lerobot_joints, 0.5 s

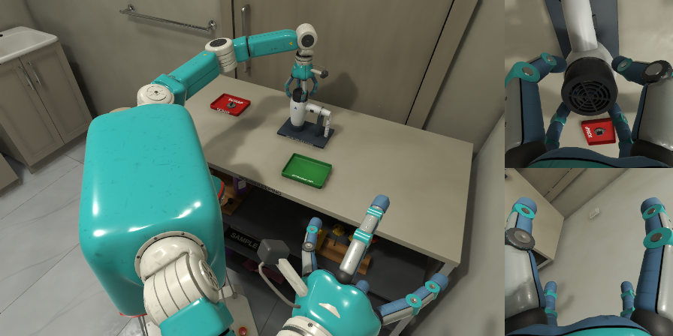R joints 23 64 70 132 -71 90 -79, 265 -390 468, 83 55 -7, 56 -82 13, 126, tips 0 -73 123, 72 0 123, 0 72 123, -72 0 123. L joints 81 62 -62 61 -90 99 -87, 569 423 173, 1 0 -100, -23 -97 0, 66, tips 0 40 123, 39 0 123, 0 -39 123, -40 0 123. Torso joints 438. Base. Camera 75 -544 796, 21 70 -69, 95 -30 -1
{"right_j1.pos": 23.4, "right_j2.pos": 64.2, "right_j3.pos": 70.0, "right_j4.pos": 132.0, "right_j5.pos": -70.6, "right_j6.pos": 90.2, "right_j7.pos": -78.7, "right_grip.pos": 100, "right_thumb_x.pos": 0.0, "right_thumb_y.pos": -72.5, "right_thumb_z.pos": 123.2, "right_index_x.pos": 72.4, "right_index_y.pos": 0.0, "right_index_z.pos": 123.3, "right_middle_x.pos": 0.0, "right_middle_y.pos": 72.4, "right_middle_z.pos": 123.3, "right_ring_x.pos": -72.4, "right_ring_y.pos": 0.0, "right_ring_z.pos": 123.3, "left_j1.pos": 80.6, "left_j2.pos": 61.6, "left_j3.pos": -61.8, "left_j4.pos": 61.1, "left_j5.pos": -90.2, "left_j6.pos": 99.0, "left_j7.pos": -86.7, "left_grip.pos": 53, "left_thumb_x.pos": 0.0, "left_thumb_y.pos": 40.4, "left_thumb_z.pos": 122.6, "left_index_x.pos": 39.5, "left_index_y.pos": 0.0, "left_index_z.pos": 122.8, "left_middle_x.pos": 0.0, "left_middle_y.pos": -39.4, "left_middle_z.pos": 122.5, "left_ring_x.pos": -40.2, "left_ring_y.pos": 0.0, "left_ring_z.pos": 122.7, "t1.pos": 438.1, "forward.pos": 0.0, "left.pos": 0.0, "turn_left.pos": 0.0}

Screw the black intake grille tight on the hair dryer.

{"right_j1.pos": 23.4, "right_j2.pos": 64.2, "right_j3.pos": 70.0, "right_j4.pos": 132.0, "right_j5.pos": -70.6, "right_j6.pos": 90.2, "right_j7.pos": -78.7, "right_grip.pos": 100, "right_thumb_x.pos": 0.0, "right_thumb_y.pos": -72.5, "right_thumb_z.pos": 123.2, "right_index_x.pos": 72.3, "right_index_y.pos": 0.0, "right_index_z.pos": 123.3, "right_middle_x.pos": 0.0, "right_middle_y.pos": 72.3, "right_middle_z.pos": 123.3, "right_ring_x.pos": -72.3, "right_ring_y.pos": 0.0, "right_ring_z.pos": 123.3, "left_j1.pos": 80.7, "left_j2.pos": 61.6, "left_j3.pos": -61.8, "left_j4.pos": 61.1, "left_j5.pos": -90.2, "left_j6.pos": 99.1, "left_j7.pos": -84.8, "left_grip.pos": 45, "left_thumb_x.pos": 0.0, "left_thumb_y.pos": 31.4, "left_thumb_z.pos": 123.5, "left_index_x.pos": 31.5, "left_index_y.pos": 0.0, "left_index_z.pos": 123.8, "left_middle_x.pos": 0.0, "left_middle_y.pos": -31.4, "left_middle_z.pos": 123.4, "left_ring_x.pos": -32.2, "left_ring_y.pos": 0.0, "left_ring_z.pos": 123.7, "t1.pos": 438.1, "forward.pos": 0.0, "left.pos": 0.0, "turn_left.pos": 0.0}
